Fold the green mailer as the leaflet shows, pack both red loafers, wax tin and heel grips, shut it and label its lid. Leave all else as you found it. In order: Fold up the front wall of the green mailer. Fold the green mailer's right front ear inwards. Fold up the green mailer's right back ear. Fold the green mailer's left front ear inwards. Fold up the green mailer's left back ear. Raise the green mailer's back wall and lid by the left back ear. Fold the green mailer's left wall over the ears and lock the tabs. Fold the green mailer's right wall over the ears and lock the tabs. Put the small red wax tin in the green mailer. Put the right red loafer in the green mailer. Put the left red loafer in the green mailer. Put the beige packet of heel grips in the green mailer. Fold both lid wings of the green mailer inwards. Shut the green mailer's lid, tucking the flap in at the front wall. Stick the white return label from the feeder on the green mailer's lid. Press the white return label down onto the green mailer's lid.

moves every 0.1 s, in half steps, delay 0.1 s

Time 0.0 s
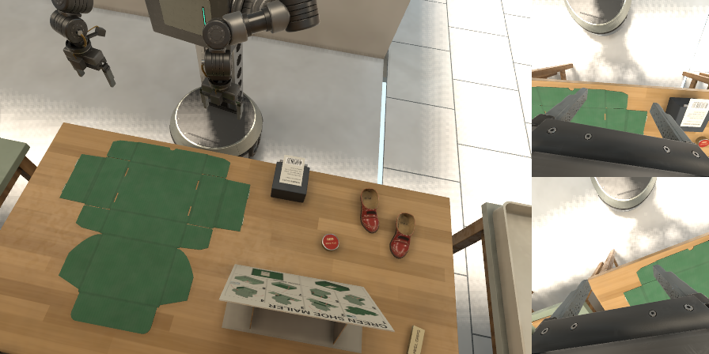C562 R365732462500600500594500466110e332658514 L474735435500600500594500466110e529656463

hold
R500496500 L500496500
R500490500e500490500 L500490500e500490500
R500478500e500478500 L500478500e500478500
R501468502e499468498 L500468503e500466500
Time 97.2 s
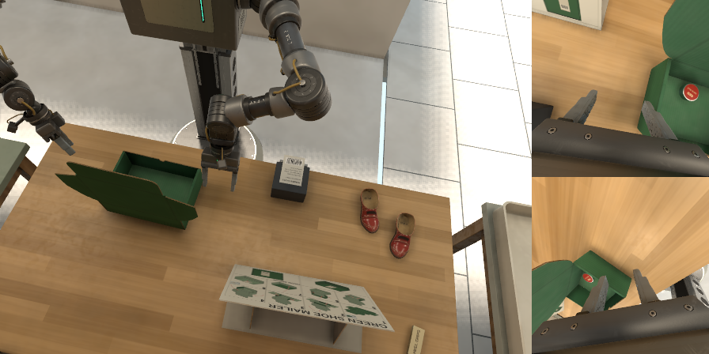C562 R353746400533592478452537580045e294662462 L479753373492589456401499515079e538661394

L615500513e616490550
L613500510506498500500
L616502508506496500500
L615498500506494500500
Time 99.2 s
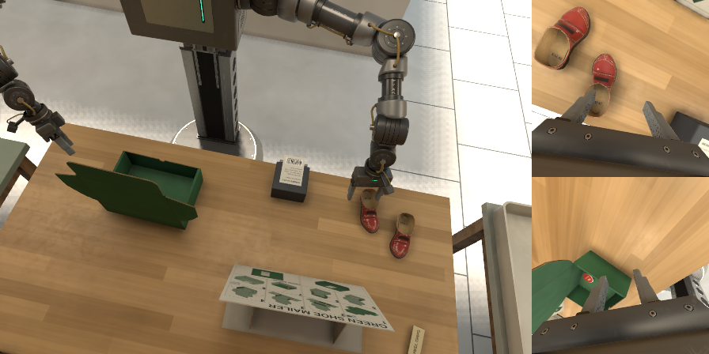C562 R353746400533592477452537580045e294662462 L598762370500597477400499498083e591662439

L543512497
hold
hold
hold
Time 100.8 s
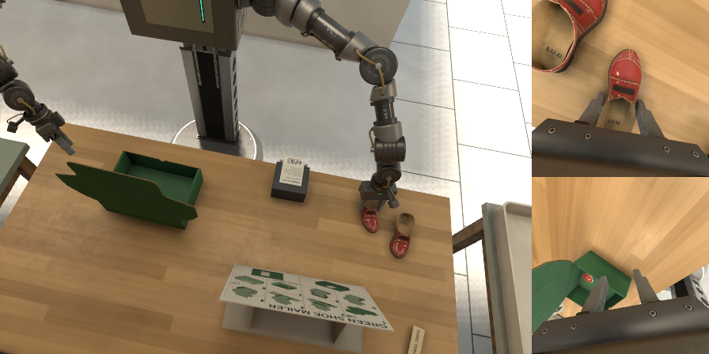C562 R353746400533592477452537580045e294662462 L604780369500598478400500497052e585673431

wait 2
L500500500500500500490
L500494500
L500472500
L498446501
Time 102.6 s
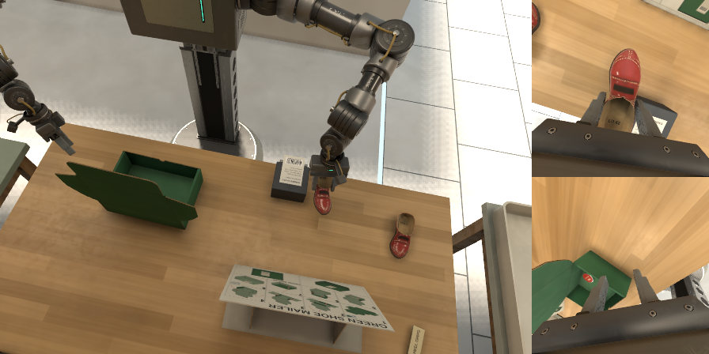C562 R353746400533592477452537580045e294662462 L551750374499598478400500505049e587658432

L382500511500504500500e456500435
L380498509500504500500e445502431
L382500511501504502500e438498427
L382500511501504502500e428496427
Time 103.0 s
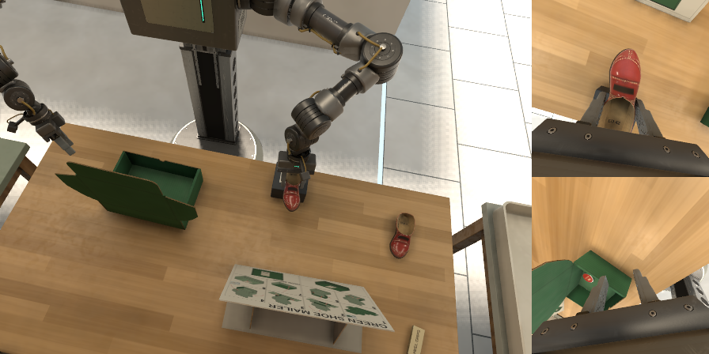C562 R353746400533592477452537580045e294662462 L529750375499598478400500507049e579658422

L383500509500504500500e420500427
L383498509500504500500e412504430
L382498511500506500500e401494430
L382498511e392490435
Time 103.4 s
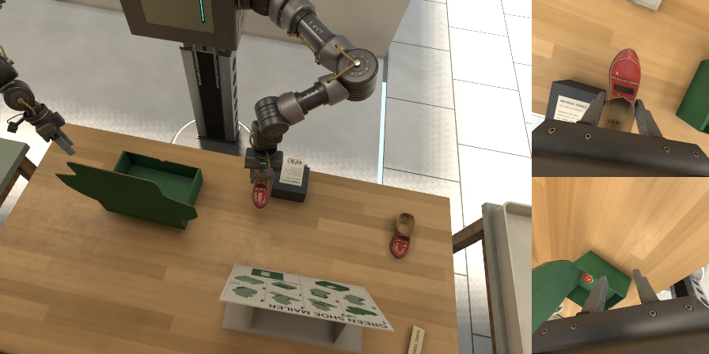C562 R353746400533592478452537580045e294662462 L502750378498598478401500511049e557657403

L382500511498504501500e390496442
L382500511498504501500e388502452
L382498511501504502500e384498458
L382498511501504502500
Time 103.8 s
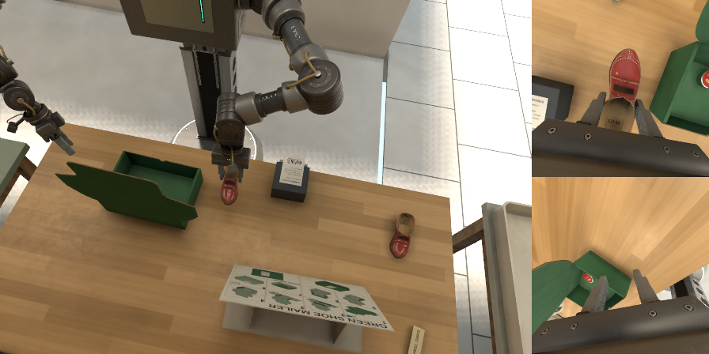C562 R353746400533592478452537580045e294662462 L477750380497598478401500513049e533657392

L382498511500504500500
L383500512500504500500
L384500511500504500500
L382498511498504501500
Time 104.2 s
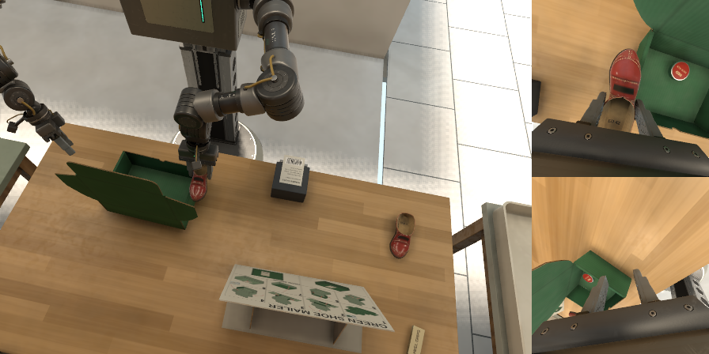C562 R353746400533592478452537580045e294662462 L452750382496598479401500516049e509658389

L383498509498504501500e381492506
L383498509498504501500e381490514
L383498509500504500500e388498521
L382498511500504500500e389506528
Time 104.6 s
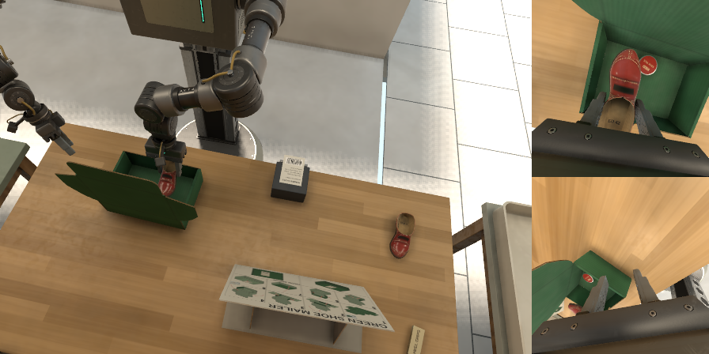C562 R353746400533592477452537580045e294662462 L431750384496598478402500518049e490657390

L382498511498504501500e390506535
L384502511498504501500
L400516508498504501500
L418534503
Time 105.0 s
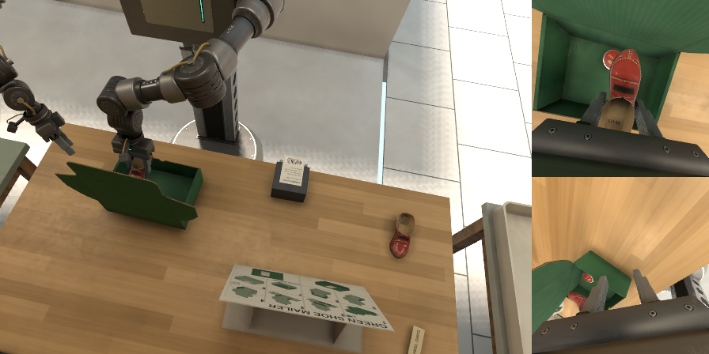C562 R353746400533592477452537580045e294662462 L404752386495598479402500521049e462660400

L452568497
L482596492
L501606492e493590519
L505598493e500594521
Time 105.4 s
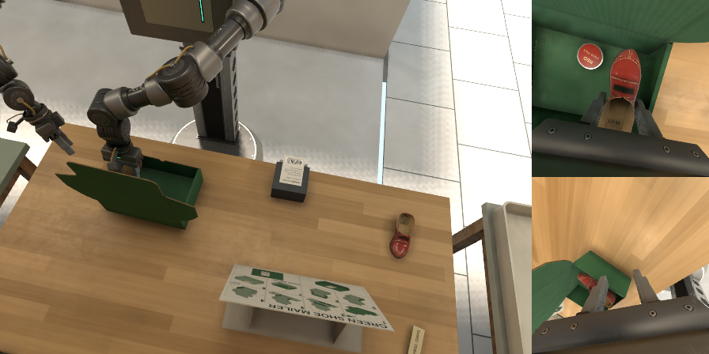C562 R353746400533592477452537580045e294662462 L397766385495598479402500522049e455669406

L506570498e502568517
L503542500500502500500
L503520500
hold
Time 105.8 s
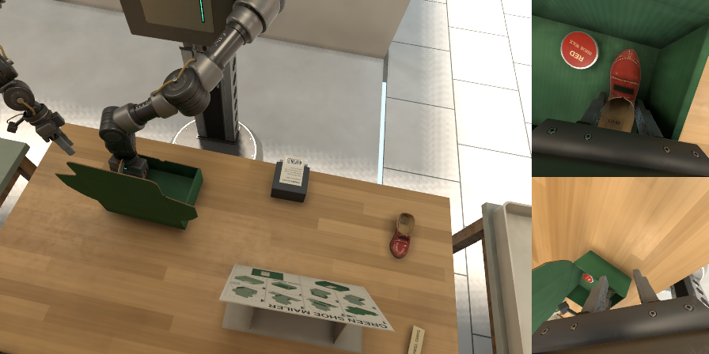C562 R353746400533592477452537580045e294662462 L397779385495598479403500523049e454684410

L503500500
hold
R504498505503498503503 L501500502500498500515
R511496525506490516500 L500498500
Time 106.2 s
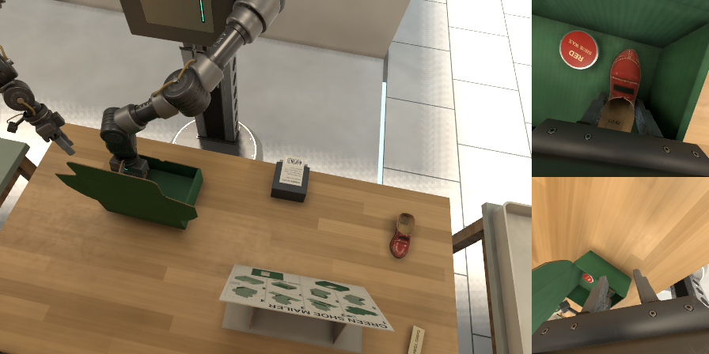C562 R353746401533592478451536580045e295662461 L398780385495598479402500522049e454684410

R521494545508482530507 L500494500500500500500
R526492554510478539500 L501480502
R528492556510476542504 L503460500
R526492557510476542500e568456411 L503432500
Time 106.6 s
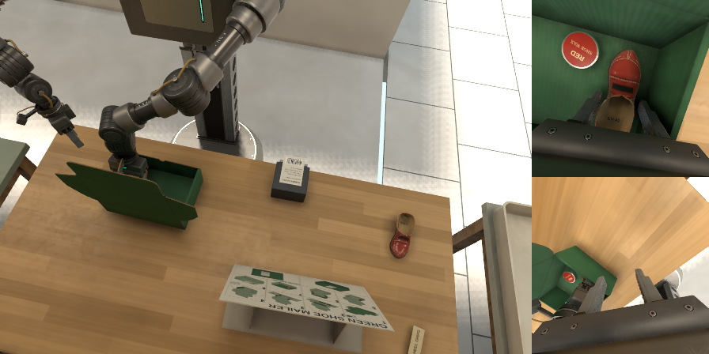C562 R357745409515598486436520574056e299658454 L397777385495598479402500522064e454683409

R522490552510478539500e580448409 L502412506
R512492532507486526500e559458437 L505406512500506500500
R503496513 L509416519500514500506
R500498503 L514438528500526500500
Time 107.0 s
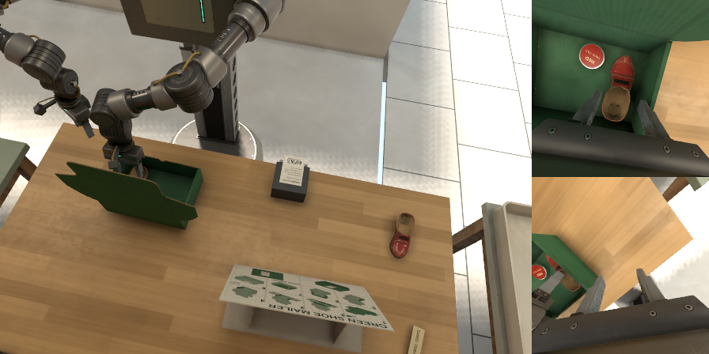C562 R361744418494600492425501566056e312649437 L399757387493597478404499527064e459669403

L519464539502538499510
L524482546502550499500
L528492547500554500505
R503500500 L532496552500556500500
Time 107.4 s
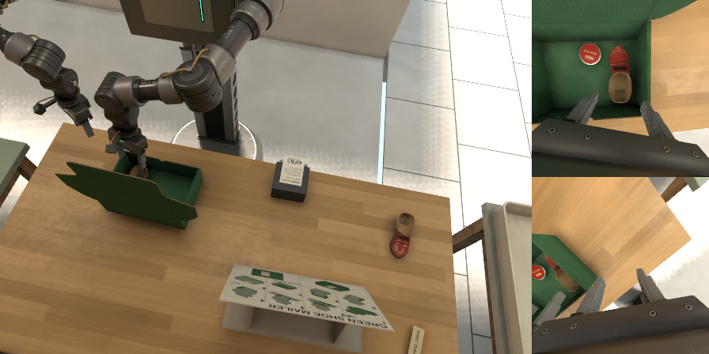C562 R361744418494600492425501566056e312649437 L403752396487597482417500556079e468664398

L531496553502556499505
L528496553502558499500
L527498549500554500500
L519498531500534500500
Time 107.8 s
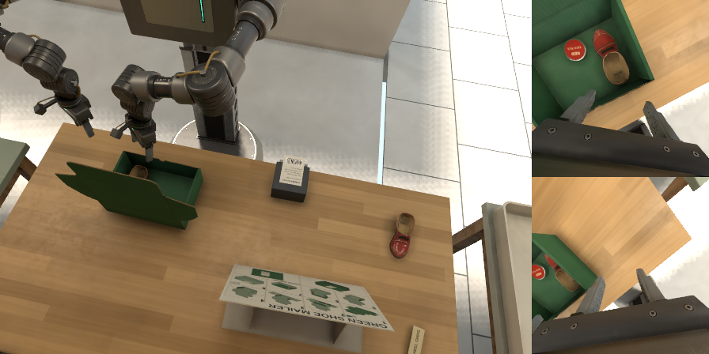C562 R361744418494600492425501566056e312649437 L409751407481597488446500584084e475663395

hold
hold
hold
L498500501
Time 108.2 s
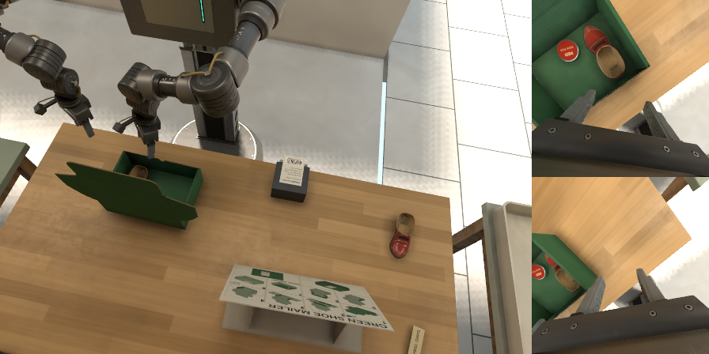C562 R361744418494600492425501566056e312649437 L410751408481597489451500587084e476663394

hold
B500500501
B500500506
B500500513
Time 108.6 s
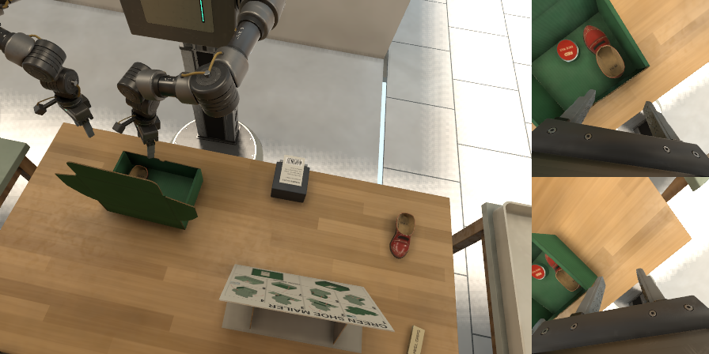C562 R361744418494600492425501566056e313649437 L410751408481598489450500587084e476663394

B500500522
B500500529
L504500499 B500500535
R504500499 B500500541
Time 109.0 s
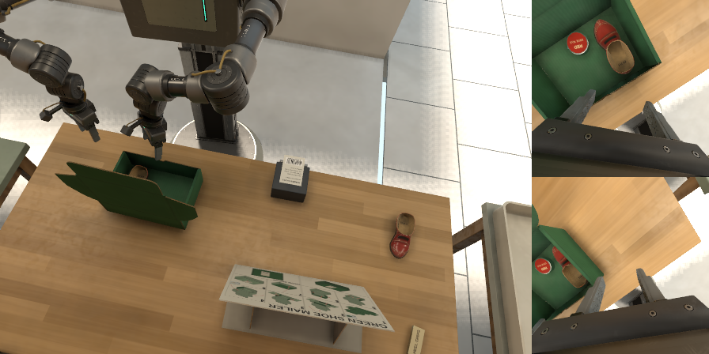C562 R369744411495600492420501560056e319649427 L419751406482598488444500583084e485663397

R502500499 B500500548
B500500554
B501500559
R503498500 L503500500 B501500564
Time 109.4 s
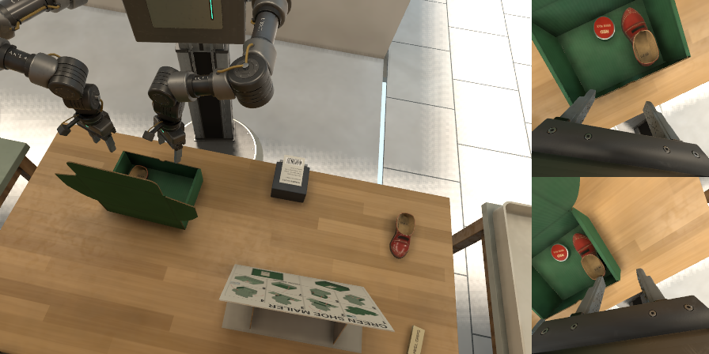C562 R385744401496600491412501547056e333649408 L435751403484598485432500573084e502663405

B501500570
B500500573
B500500577
B501500580
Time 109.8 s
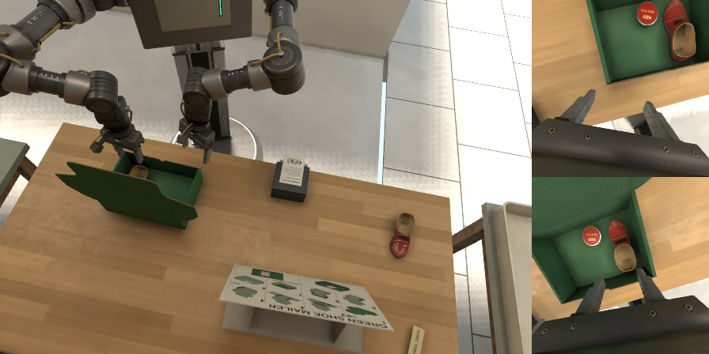C562 R410744390498600491404501527056e358649387 L459751403487598482418500557084e524663419

R501500502 B501500582
B501500586
B501500588
R501498502 B501500587
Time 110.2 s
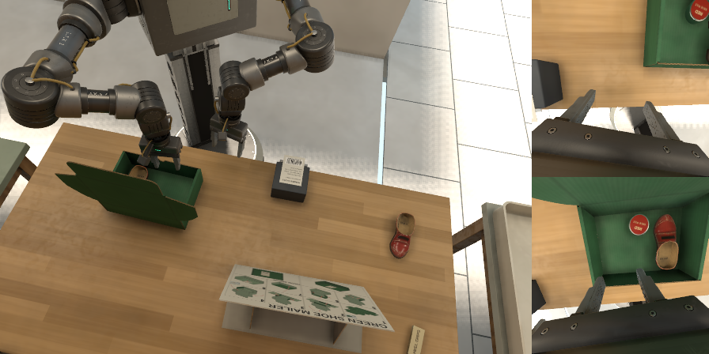C562 R441744385501600491400501503056e391649369 L485751409492598479407500535084e544663441

B500500588
B500500587
B501500587
B501499584
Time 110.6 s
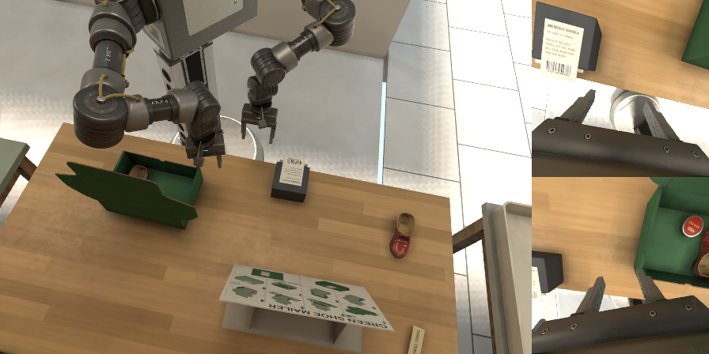C562 R473744388503600491403501477056e429649360 L509751423498598478401500511084e559663468

B501499582
B501499580
B501499577
B501499574
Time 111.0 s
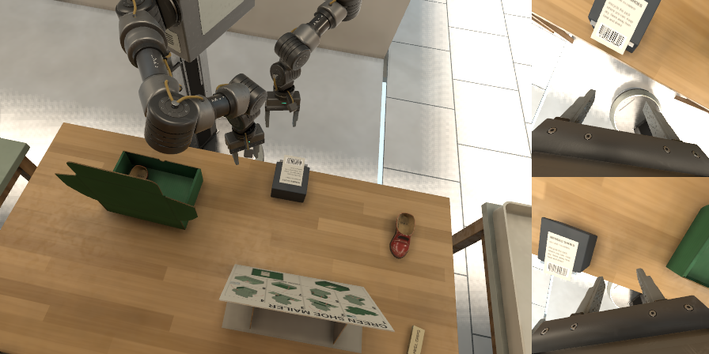C562 R501744398505600492411501455056e465649360 L528751440503598478401500487084e566663496

B501499569
B500499563
B500499557
B501499552
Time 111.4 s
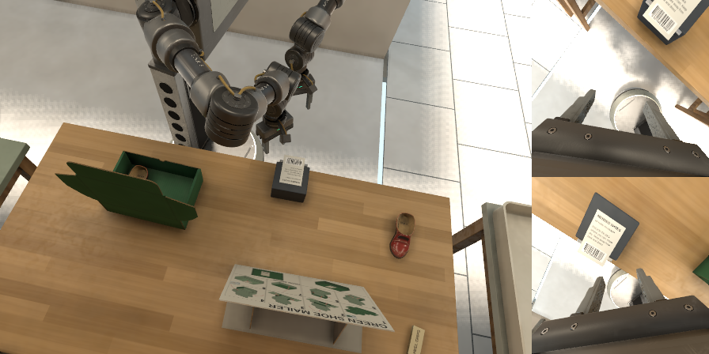C562 R522744410506600493421501439056e493649366 L540751457507598479405500469084e567663519

R497500500 B501499546
R499500498 B501499540
B501499533
L499500498 B501499526
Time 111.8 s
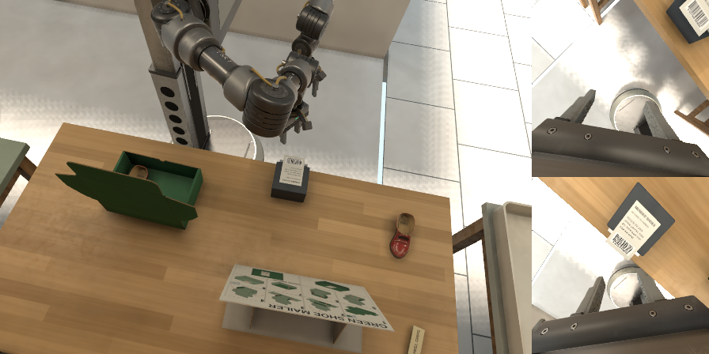C562 R532744419507600494428501431056e507649372 L546751467509598480409500458084e565663530

B500499520
R499500498 B500499512
R497500497 L499498498
hold
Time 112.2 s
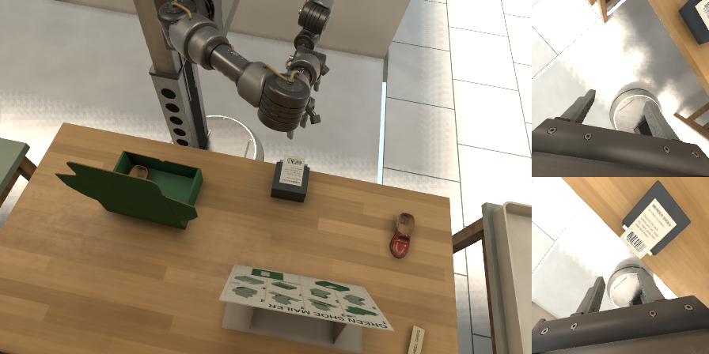C562 R537744423507600494432501427056e515649375 L548751472510598480411500454084e564663537

R499500498
hold
hold
hold
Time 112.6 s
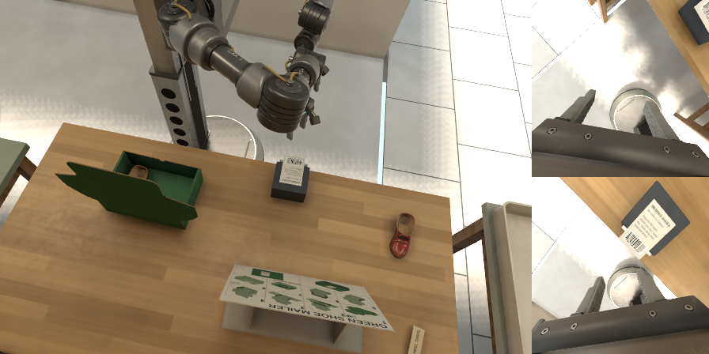C562 R536744423507600494431501427056e515649375 L548751472510598480411500454084e564663537

B502500499
B507500496
B514500492
B522500490
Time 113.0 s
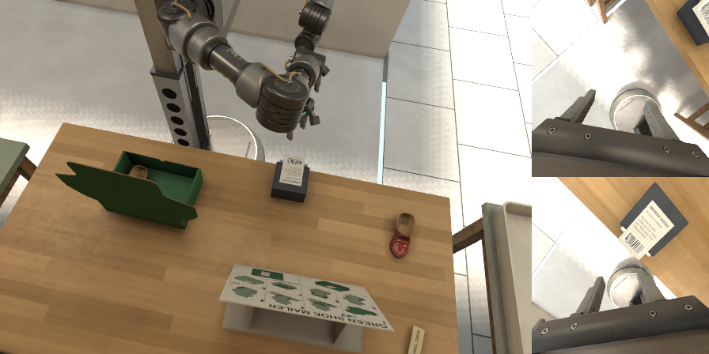C562 R537743421508600494430501429056e515649373 L549751469510597480410500456084e567663534

B530500489
B537500487
B544500482
B550500478
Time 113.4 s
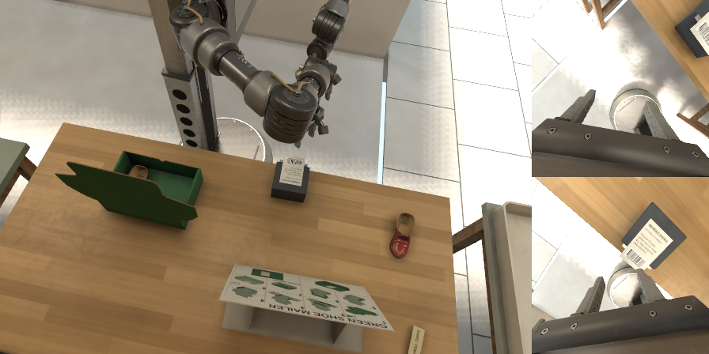C562 R546744412507600493426501433056e521649366 L561751460509597480408500461084e583663523

B555500473
R500502497 L500500497 B561499468
R500502497 B565499464
B569499462
